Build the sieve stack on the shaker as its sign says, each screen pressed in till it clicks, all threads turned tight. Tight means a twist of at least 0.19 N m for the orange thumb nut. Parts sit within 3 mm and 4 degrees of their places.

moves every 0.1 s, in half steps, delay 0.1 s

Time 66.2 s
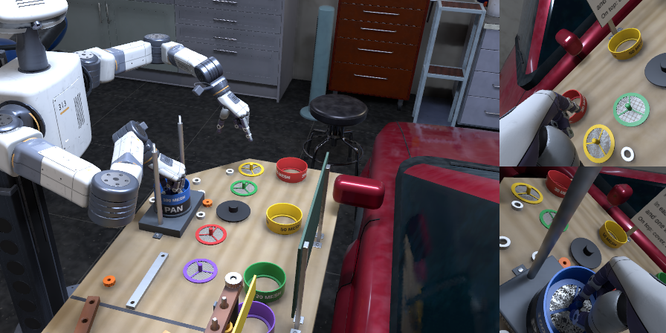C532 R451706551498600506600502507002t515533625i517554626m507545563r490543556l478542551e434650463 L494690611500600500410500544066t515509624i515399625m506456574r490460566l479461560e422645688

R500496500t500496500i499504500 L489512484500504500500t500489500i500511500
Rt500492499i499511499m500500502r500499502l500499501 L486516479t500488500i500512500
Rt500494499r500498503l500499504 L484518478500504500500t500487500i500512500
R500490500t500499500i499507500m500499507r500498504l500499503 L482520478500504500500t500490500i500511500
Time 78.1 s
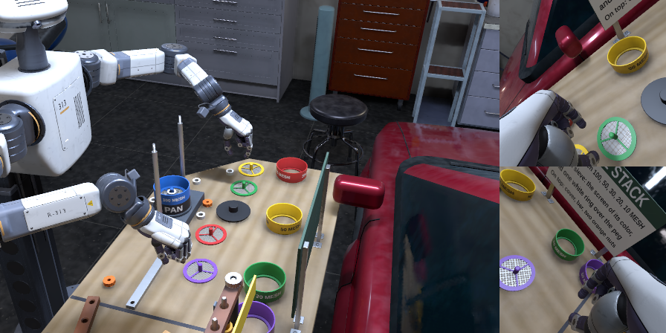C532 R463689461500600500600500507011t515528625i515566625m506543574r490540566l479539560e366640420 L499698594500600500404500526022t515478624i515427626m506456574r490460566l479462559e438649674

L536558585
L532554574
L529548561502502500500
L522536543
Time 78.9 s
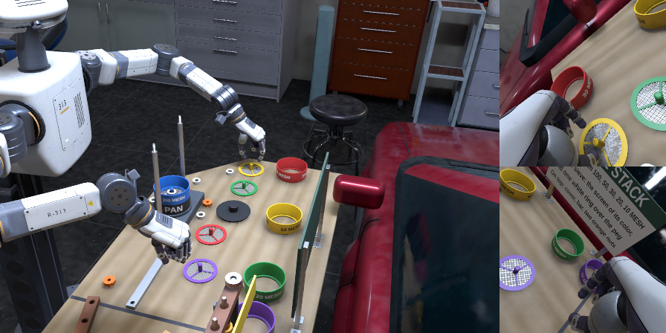C532 R463689461500600500600500507011t515528625i515566625m506543574r490540566l479539560e366640420 L509714617500600500404500527022t515478624i515427626m506456574r490460566l479462559e428653682

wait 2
L500522500t499496500i500506500
L500542500
L500542500t500496500i500507499
L500528500t500496500i500507499
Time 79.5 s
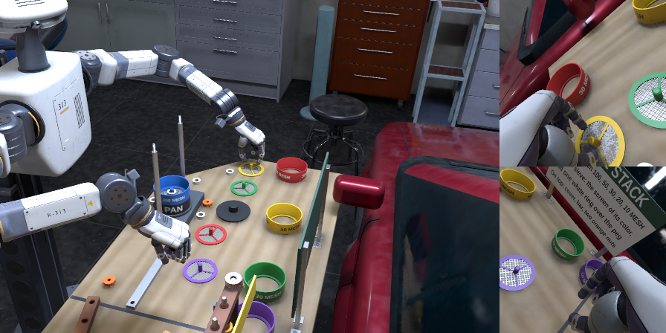C532 R463689461500600500600500507011t515528625i515566625m506543574r490540566l479539560e366640420 L509719617500600500404499527017t515476624i515431626m506456574r490460566l479462559e429655682

Li500506500
L500504500t500497500
Lt500496500i500504500
L500500500t500496500i501505500
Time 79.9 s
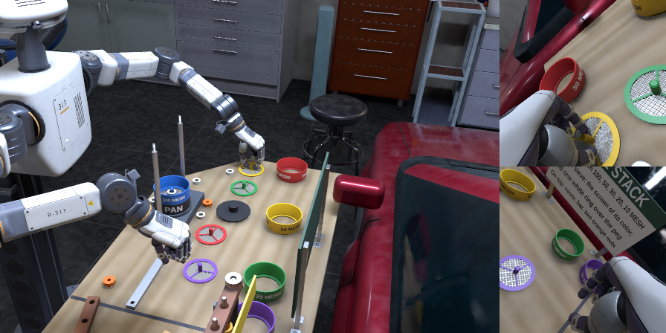C532 R463689461500600500600500507011t515528625i515566625m506543574r490540566l479539560e366640420 L509722617500600500404500527010t515472624i515438626m506456574r490460566l479462559e429656681

Lt500496500i501505500
Lt500496500i501505500
Lt500496500i500505500
Lt500499499i500502499
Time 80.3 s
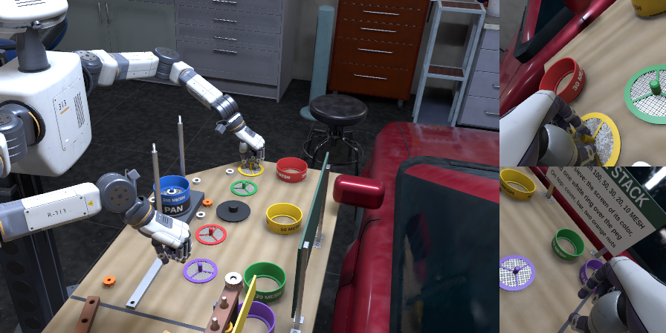C532 R463689461500600500600500507011t515528625i515566625m506543574r490540566l479539560e366640420 L509722617500600500404500527003t515468624i516443626m506456574r490460566l479462559e429656681

Lt501495498i501506497m500500499r500500499l500499499
L500498500t501490497i502510496m500500497r500500497l501499498
L501484496t501488497i502511496l501500497
L504470489498498500500t501489497m500500497r500500497l501500497e507488497
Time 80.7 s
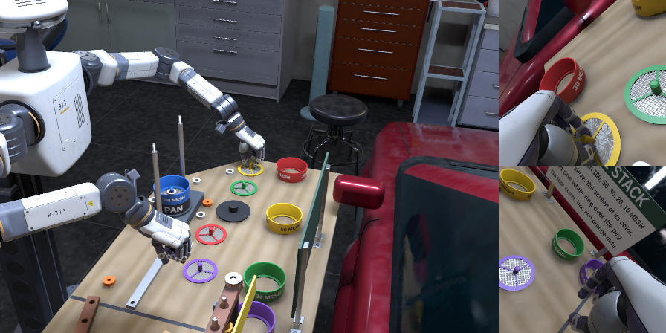C532 R463689461500600500600500507011t515528625i515566625m506543574r490540566l479539560e366640420 L509722617500600500404500527002t515467624i516445625m506456573r490460565l479461558e429656681

L513466466498492500500m500500497r500500497e526490481
L522470439500486500500m500500497r500500497l500500498
L531474416502484500500m500500497r500500497l500500498
L533474403502484500500
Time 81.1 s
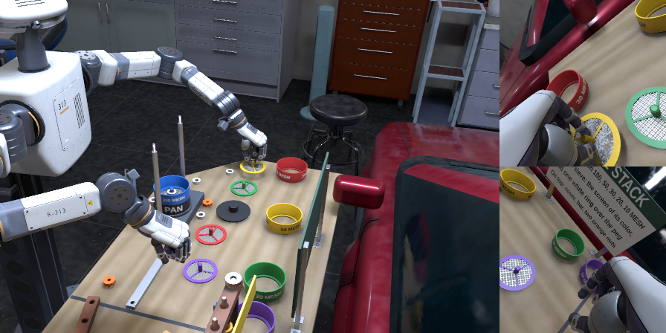C532 R463689461500600500600500507011t515528625i515566625m506543574r490540566l479539560e366640420 L511716610500600499402500522001t515466624i517445625m506456569r490460561l479461555e434655678

L532474398500486500500m500500497r500499497l500499498
L533476396500490500500e562500412
L533478396m500500497r500499498l500499498e556494411
L532482398
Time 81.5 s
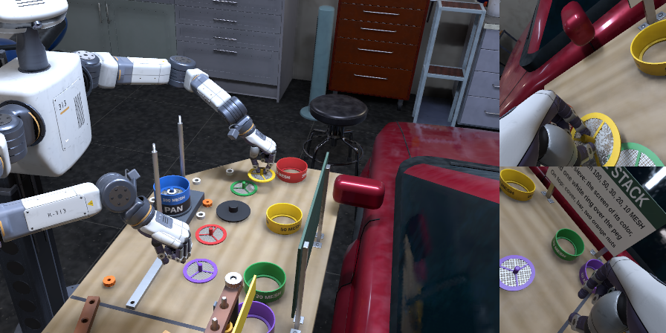C532 R463689461500600500600500507011t515528625i515566625m506543574r490540566l479539560e366640420 L518710588499600500401499512001t515466624i517445625m506456566r490459558l479460553e447657661

L531488396500502498500m500499497r500499499l500499499
L531490396500506498500
L531494396500510500500
L530496398500512500500r499499499l500499500e523492403
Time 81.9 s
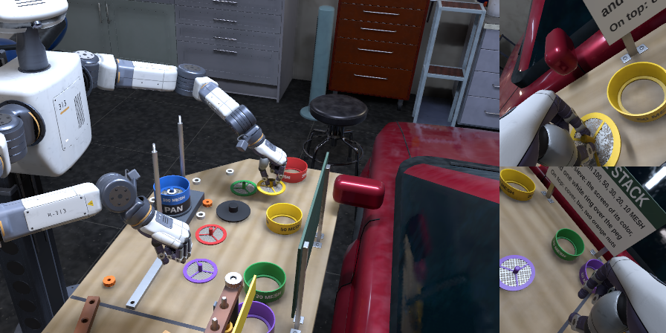C532 R463689461500600500600500507011t515528625i515566625m506543574r490540566l479539560e366640420 L525708566500600500401500514002t515466624i517445625m506455563r490458557l478459551e456656640

L528500410500514498500
L523502425498514498500
L517504442498512500500
L512504462500510500500
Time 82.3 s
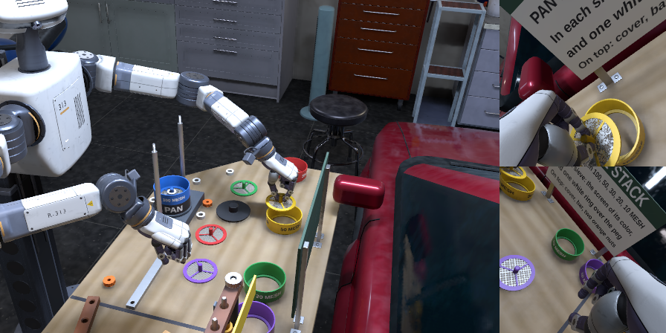C532 R463689461500600500600500507011t515528625i515566625m506543574r490540566l479539560e366640420 L531707546500600500403500523002t515466624i517445625m506455563r490457556l478458551e460656621

L506504481
hold
L502500500498500498500
hold
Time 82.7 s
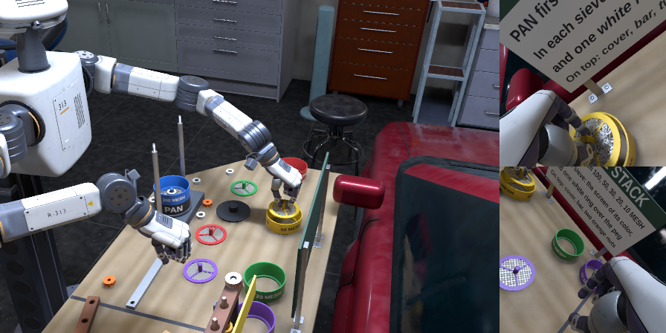C532 R463689461500600500600500507011t515528625i515566625m506543574r490540566l479539560e366640420 L533708541499600501404499528002t515466624i517445625m506455563r490457556l478458551e460656615

L500500502
hold
L500502500
L500510500
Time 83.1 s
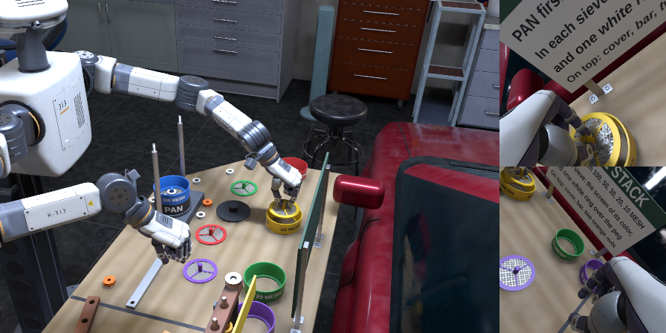C532 R463689461500600500600500507011t515528625i515566625m506543574r490540566l479539560e366640420 L533708541500600500404500528002t515466624i517445625m506455563r490457556l478458551e460656616

L500522502500500498500
L502538502
L502546502
L500542500
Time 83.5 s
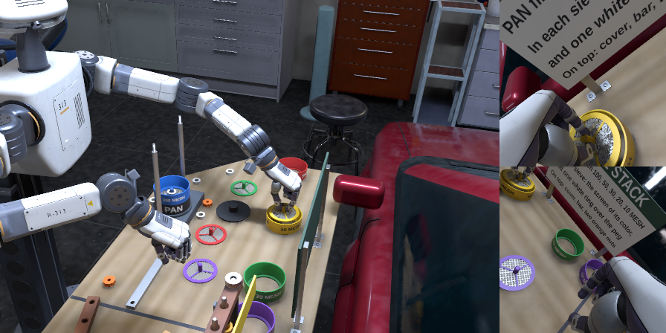C532 R463689461500600500600500507011t515528625i515566625m506543574r490540566l479539560e366640420 L533713541501600500404501528002t515466624i517445625m506455563r490457556l478458551e459659615

L498538500
L500528500e499506494
L500522500
L500516498
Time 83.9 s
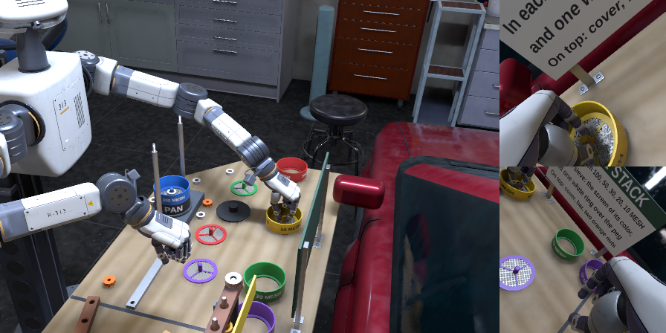C532 R463689461500600500600500507011t515528625i515566625m506543574r490540566l479539560e366640420 L533721541501600500404501528002t515466624i517445625m506455563r490457556l478458551e458662614

L498518500
L500526500
L500530500
L500530500
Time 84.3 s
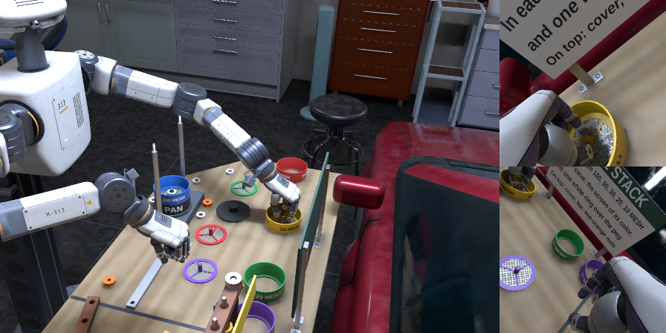C532 R463689461500600500600500507011t515528625i515566625m506543574r490540566l479539560e366640420 L533722541502600499404502528002t515467624i517445625m506455563r490457556l478458551e458662613

hold
hold
L500512500
L498492502
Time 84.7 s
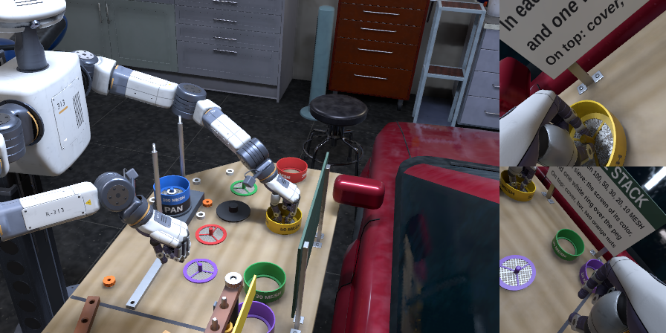C532 R463689461500600500600500507011t515528625i515566625m506543574r490540566l479539560e366640420 L533722541502600499404502528002t515466624i516445625m506455563r490457556l478458551e458662613

R504502499 L485468503
L466444506
L441430509
L427430510e503468556
